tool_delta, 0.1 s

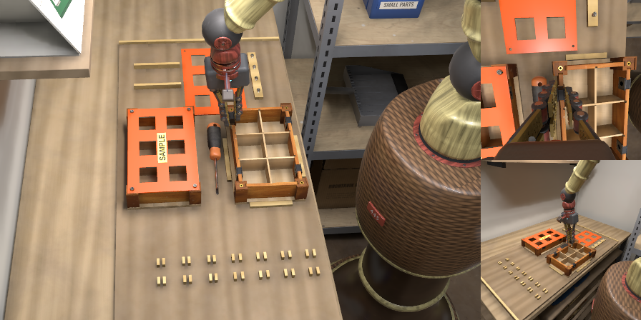R 40 1115 1111, 11 99 13, 99 -12 9, 12. Base. Camera 1208, 4 75 66, 100 -5 0

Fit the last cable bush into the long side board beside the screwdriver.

R499500504500500499488 B500500500
